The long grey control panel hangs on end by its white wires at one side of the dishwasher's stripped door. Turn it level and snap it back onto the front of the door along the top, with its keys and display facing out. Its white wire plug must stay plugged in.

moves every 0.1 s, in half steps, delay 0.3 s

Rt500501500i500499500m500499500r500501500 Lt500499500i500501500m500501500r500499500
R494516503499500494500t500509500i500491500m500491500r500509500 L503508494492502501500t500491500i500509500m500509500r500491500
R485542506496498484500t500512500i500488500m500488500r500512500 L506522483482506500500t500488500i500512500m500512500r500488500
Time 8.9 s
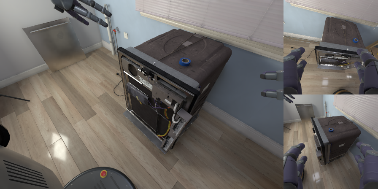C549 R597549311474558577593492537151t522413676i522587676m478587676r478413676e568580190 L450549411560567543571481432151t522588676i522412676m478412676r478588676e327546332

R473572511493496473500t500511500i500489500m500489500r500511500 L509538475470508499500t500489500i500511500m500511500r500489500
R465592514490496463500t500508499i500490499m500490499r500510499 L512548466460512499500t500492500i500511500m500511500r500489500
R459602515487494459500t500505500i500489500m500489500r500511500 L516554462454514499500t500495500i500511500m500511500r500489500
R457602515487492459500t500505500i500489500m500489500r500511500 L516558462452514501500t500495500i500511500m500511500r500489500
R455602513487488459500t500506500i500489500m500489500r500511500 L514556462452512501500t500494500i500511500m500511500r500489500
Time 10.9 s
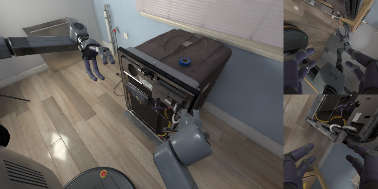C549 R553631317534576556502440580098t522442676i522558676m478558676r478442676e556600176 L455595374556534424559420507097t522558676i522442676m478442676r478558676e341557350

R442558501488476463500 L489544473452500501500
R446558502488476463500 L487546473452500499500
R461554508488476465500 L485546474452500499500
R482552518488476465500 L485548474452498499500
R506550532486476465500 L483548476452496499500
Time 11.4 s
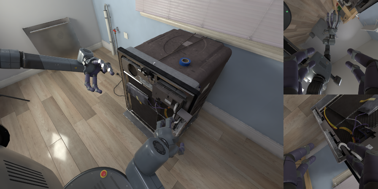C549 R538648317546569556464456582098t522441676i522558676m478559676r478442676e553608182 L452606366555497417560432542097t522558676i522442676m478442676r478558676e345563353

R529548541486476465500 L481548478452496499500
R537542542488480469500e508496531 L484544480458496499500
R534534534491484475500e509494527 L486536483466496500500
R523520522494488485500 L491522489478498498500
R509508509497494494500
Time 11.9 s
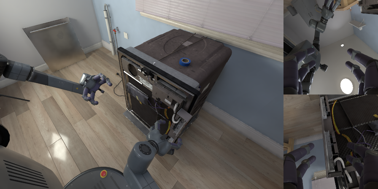C549 R538661324555559559436483575098t522441676i522559676m478559676r478442676e551613190 L448618360557461428558458570097t522558676i522442676m478442676r478558676e348571355

L500500498
hold
Rt500502500
R511510511t500506500i500496499m500496499r500504499 L496504496494498501500
R529526527 L491514491486496500500
R540536536i500496500m500496500r500504500 L487528487476496499500
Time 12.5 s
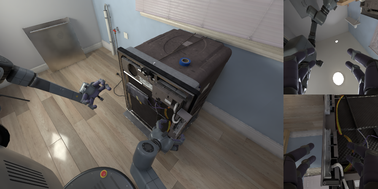C549 R542665329556556561430493571098t522441676i522559676m478559676r478442676e552612194 L446621358558451435557467575097t522558676i522442676m478442676r478558676e350575355

R540536538t500503500i500495500m500495500r500505500 L484534484470494497500
R536534536t500504500i500494500m500494500r500506500 L479538478466492498500
R532530533t500504500i500495500m500495500r500505500 L477540478466490498500e510526499
R521520522t500505500i500495500m500495500r500505500 L475542479466490498500
R509508509t500505500i500495500m500495500r500505500 L475540479466488498500
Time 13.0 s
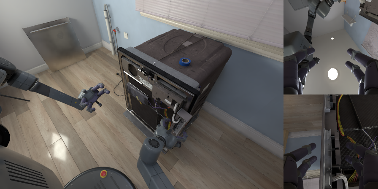C549 R549672336556556561430493571087t522447676i522554676m478554676r478446676e552614198 L444626356560441446554479582097t522558676i522442676m478442676r478558676e351579355

R502500502t500505500i500495500m500495500r500505500 L477536478470490497500
Rt500505500i500495500m500495500r500505500 L482526482477492497500
Rt500505500i500495500m500495500r500505500 L487522487484494498500
Rt500505500i500495500m500495500r500505500 L489520489484494500500e490526479
Rt500505500i500495500m500495500r500505500 L487520487482494498500e478532466
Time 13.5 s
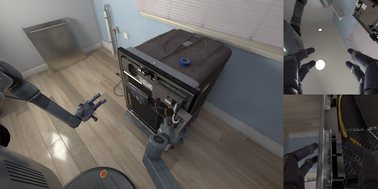C549 R554677341556556561430493571073t522455676i522546676m478546676r478454676e551615202 L437636351563427473545506589097t522558676i522442676m478442676r478558676e353587353

Rt500499500i500495500m500495500r500505500 L482524486480492498500e475534461
Rt500507499i500490499m500490499r500510499 L482526486480492498500e478534462
Rt500525493i500466490m500467490r500534490 L482524486480492498500e480530462
Rt500540485i500448478m500448478r500554477 L482524484480492498500e482528462
Rt500544482i500442472m500442472r500559471 L485520488484492498500e486522469
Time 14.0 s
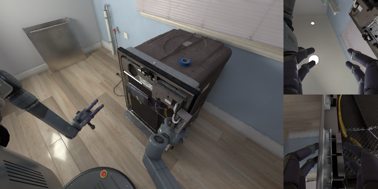C549 R554676340556556561430493571063t522459676i522542676m478541676r478459676e551615202 L433642349562423490540521589097t522558676i522442676m478442676r478558676e349594347

Rr500558472 L493512495490496499500e492512485
Rt500542483
Ri500442472 L500498500500500500500
hold
hold
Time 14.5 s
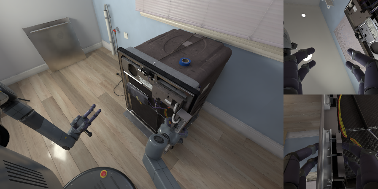C549 R554677340556556561430493571059t522462675i522540675m478539675r478462675e551615202 L429648346562422506534534587097t522558676i522442676m478442676r478558676e345601339

R487490487500502504500
R468480469499508512500e504494483
R456468463500514522500
R450462465499520528500
R449466478499522530500
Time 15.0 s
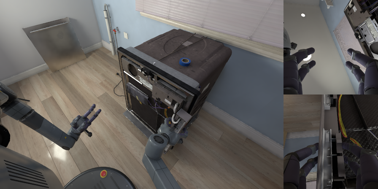C549 R554677340556556561430493571059t522462675i522540675m478539675r478462675e551615201 L429648346562422507534534587097t522558676i522442676m478442676r478558676e345601339

R455470491499522530500
R462472500500522532500
R464474502500522532500
R464472506500520532500
R467470508500520532500
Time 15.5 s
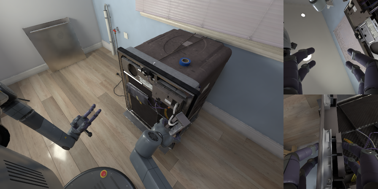C549 R540669332549570551447477582059t522462675i522540675m478539675r478462675e550616200 L429648346562422506534534587097t522558676i522442676m478442676r478558676e345601339

R469470510498522532500e491508527
R471472509498522532500e491506527
R473468511500520532500
R475468511500520534500
R477468511500522534500
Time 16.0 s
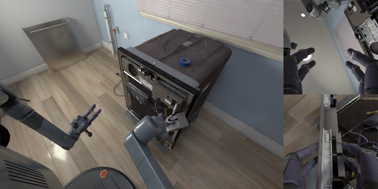C549 R531663333536584541474466590059t522462675i522539675m478539675r478462675e546620206 L429648346562422506534534587097t522558676i522442676m478442676r478558676e345600339

R477468513500522532500
R479466514500520532500 L500500500
R483466514500520534500
R485466514500522534500
R487464513500522534500
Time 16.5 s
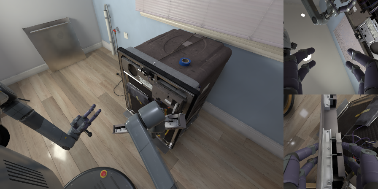C549 R523656336517592535503464593059t522462675i522539676m478539675r478462675e542623213 L429648346562422506534534587097t522558676i522442676m478442676r478558676e345601339

R489464513500520534500
R489466513500520534500
R491466513500520534500
R493466511500520536500
R493464511498518536500
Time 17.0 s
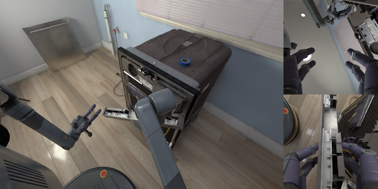C549 R519648340496595532532471590059t522462675i522539676m478539675r478462675e538625220 L429648346562422506534534587097t522558676i522442676m478442676r478558676e345601339

R495466511496516537500
R497466508494512537500
R494468505492508537500e500496516
R492470497490498535500e525478511 L505496509
R491474491486488534500e543462509 L515492526
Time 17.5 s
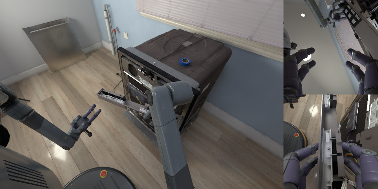C549 R516639343473591532555487583059t522462675i522540676m478539675r478462675e533627225 L429648346562422506534534587097t522558676i522442676m478442676r478558676e345601339

R490478487483482532500e550452512 L523486544
R490480485483480530500e546450513 L526482555
R490480487485480528500e536454516 L526484553
R493482489487482524500e528458517 L521486544
R495488491490486519500e519470512 L513492527
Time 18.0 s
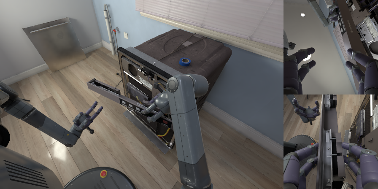C549 R512632342447583518551515584059t522462675i522540676m478539675r478462675e540619230 L432646352561421506534534587097t522558676i522442676m478442676r478558676e346600340

R497490494496492515500e513480505
R500492496499496510500e508490499
hold
hold
R500498500503500506500
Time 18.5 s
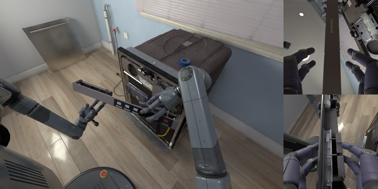C549 R510629339432573499535533587059t522462675i522540675m478539675r478462675e547609235 L437644362562421506535534587097t522558676i522442676m478442676r478558676e348600342

hold
hold
L500498500
L504492500t500494500i500504500m500504500r500496500
L524472499500498498500
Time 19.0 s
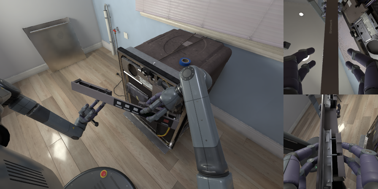C549 R510628339431572499534534588059t522462675i522540675m478539675r478462675e548609235 L437644361562422506534534587097t522558676i522442676m478442676r478558676e348600342

L544452499499498494500
R500496498503500506500 L550444500499498494500t500497500i500504500m500504500r500496500
L549444503498498496500t500496500i500504500m500504500r500496500
L541448503t500496500i500504500m500504500r500496500
R502496500 L532456502t500496500i500505500m500505500r500495500
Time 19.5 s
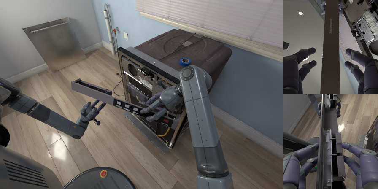C549 R510628339431572499534534588059t522462675i522540675m478539675r478462675e548609235 L440639361561421507534534588089t522553676i522445676m478445676r478555676e347598343

L518474502t500495500i500505500m500505500r500495500
Lt500495500i500505500m500505500r500495500
Lt500495500i500505500m500505500r500495500
Lt500495500i500505500m500505500r500495500
Lt500495500i500505500m500505500r500495500
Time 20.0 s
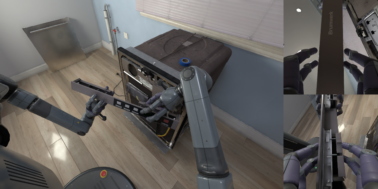C549 R510628339430572499534534588059t522462675i522540675m478539675r478462675e548609235 L451626362558419509534534588079t522548676i522450676m478450676r478550676e347594346

Lt500495500i500505500m500505500r500495500
Ri500442471r500556474 Lt500501500i500505500m500505500r500495500
R500496500500502504500 Lt500501500i500501500m500501500r500494500
Lt500498499i500502499m500502499r500498499
Lt500479495i500526493m500526493r500473493
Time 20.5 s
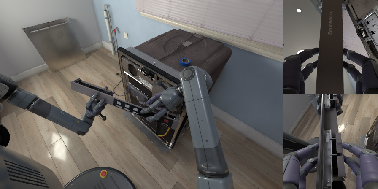C549 R510628339430572499534534588059t522462675i522540675m478539675r478462675e548609235 L451626362559419509534534588064t522541676i522458676m478458676r478541676e347594346

Lt500464488i500549481m500549481r500452481
Lt500456482i500560470m500560470r500440470
R500500500500500500500t500530490i500456483m500457484r500542485 Li500559471m500559471r500441471
Rt500509498i500486497m500486498r500513498
Rt500499500i500501500m500501500r500499500 Lt500458483
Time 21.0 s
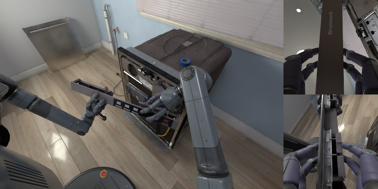C549 R510628339430572499534534588059t522462675i522540675m478539675r478462675e548609235 L451626362559419509534534588059t522539675i522461675m478460675r478539675e347594346

Rt500498500i500502500m500502500r500498500 L500498498
Rt500497500i500503500m500502500r500497500
R500498498t500496500i500503500m500503500r500496500
Rt500487500i500512500m500512500r500487500
Rt500482500i500517500m500522499r500481500
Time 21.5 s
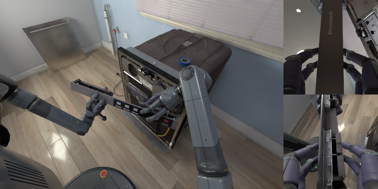C549 R510629339431572499534534588064t522459675i522543676m478543676r478459675e548609235 L451626362559420509534534588058t522538675i522461675m478460675r478538675e347594346

Rm500517500
Rt500492500m500509500r500491500
Rm500501500
Rm500499500
hold
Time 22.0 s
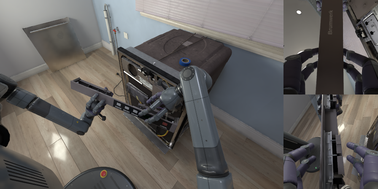C549 R510628339430572499534534588098t522441675i522558676m478562675r478441675e548609235 L451626362560420508533534588058t522538675i522461675m478460675r478538675e347593346

hold
R504494500
R522478500e524468497
R542456499e545438493
R560432497e550424494
R564416495e544420497 L502494500
R559406491e540416496 L507484507490502499500
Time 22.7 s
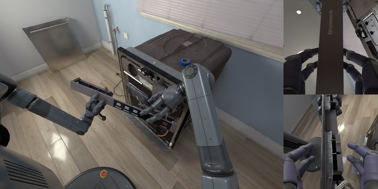C549 R513625339430572499534534588101t522440676i522560676m478561676r478440676e550606235 L451626362560420508533534588058t522538675i522461675m478460675r478538675e347593346

R553402486502500500500e533424490 L514474515482504504500
R548402478508502499500e526446481 L521464522475506509500
R541410473516502498500e522466467 L525458525471508511500
R533434468526504497500 L527458527469508512500
R524458467534506496500 L527462527467508512500
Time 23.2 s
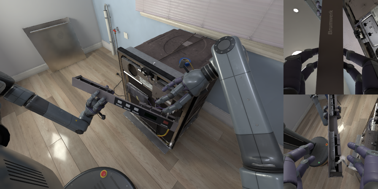C549 R527604337431572500534533588101t522440676i522560676m478561676r478440676e561585233 L453624364563423512533540585058t522538675i522461675m478460675r478538675e346589347

R517478468536504496500 L529464527467508512500
R513488470538504496500 L529466527469508512500
R509494471538506496500 L529470529469508512500
R507496471538506496500e493536416 L529474529467510512500
R507498471538504496500e487538419 L529478529467508512500
